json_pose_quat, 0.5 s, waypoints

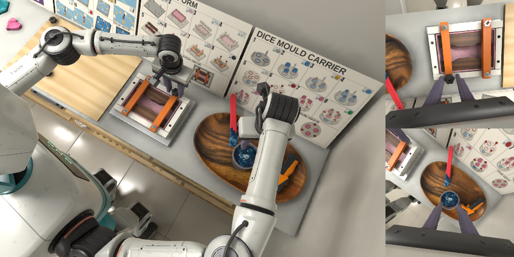R 515 -363 212, 0 0 -100, 63 -78 0, 45. L 547 -22 83, 0 0 -100, -22 98 0, 38. Base. Camera 238 -361 962, 25 21 -94, 64 -77 0
{"right": {"position": [0.515, -0.363, 0.212], "rotation": [0.002, 0.943, 0.332, -0.002], "gripper": 0.045}, "left": {"position": [0.547, -0.022, 0.083], "rotation": [0.001, -0.111, 0.994, 0.001], "gripper": 0.038}, "base": [0.000, 0.000, 0.000]}

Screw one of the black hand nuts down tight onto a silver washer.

{"left": {"position": [0.548, -0.022, 0.083], "rotation": [0.001, -0.612, 0.791, 0.000]}}
